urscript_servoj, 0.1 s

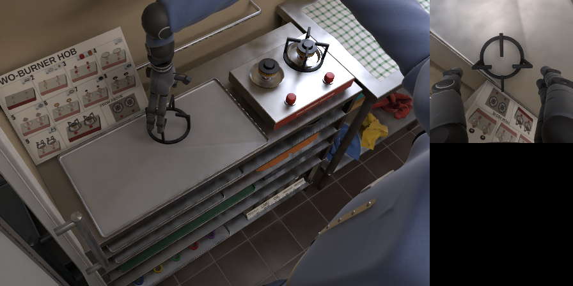R joints 99 21 -116 93 -67 7 43, 803 -57 124, 1 0 -100, -48 88 0, 152, tips 0 -92 177, 15 91 178, -15 90 178. Torso joints 839. Base. Camera 143 457 1229, 34 -40 -85, -71 -70 4
servoj([1.7307, 0.3636, -2.0191, 1.6188, -1.1724, 0.1191, 0.7496])
rq_move(0)
set_thumb([0.000, -0.092, 0.177])
set_index([0.015, 0.091, 0.178])
set_middle([-0.015, 0.090, 0.178])
set_torso([0.839])
set_base([0.000, 0.000, 0.0000])

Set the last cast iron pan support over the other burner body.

servoj([1.7306, 0.3646, -2.0188, 1.6197, -1.1712, 0.1181, 0.7494])
set_base([0.000, 0.000, 0.0002])
